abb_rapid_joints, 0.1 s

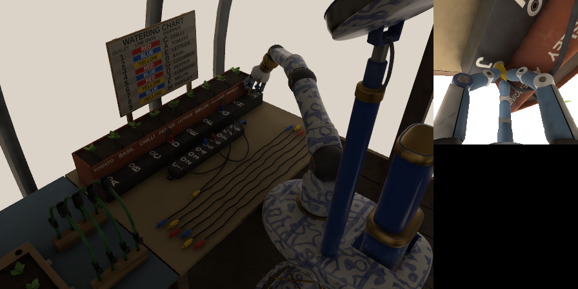R joints 40 66 4 38 20 52 -49, 694 -406 95, 53 0 -85, 85 1 53, 10, tips 0 -18 146, 11 4 144, -9 3 142. Torso joints 488. Base. Camera -322 887 1037, 55 -57 -62, -73 -68 -1
MoveAbsJ [40.4,66.0,4.4,38.0,19.8,52.4,-48.7], vmax, fine, tool0;
g_MoveTo 9.7;
Set_thumb [0.0,-18.0,146.4];
Set_index [11.0,3.6,143.7];
Set_middle [-8.6,2.6,142.5];
Set_torso [488.1];
Set_base [0.0,0.0,0.0];

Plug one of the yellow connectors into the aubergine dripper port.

MoveAbsJ [40.3,65.6,4.3,38.2,19.8,52.6,-48.5], vmax, fine, tool0;
g_MoveTo 0.0;
Set_thumb [0.0,-18.3,146.6];
Set_index [5.1,2.6,141.5];
Set_middle [-2.9,2.0,140.0];
Set_base [-0.2,0.0,0.0];
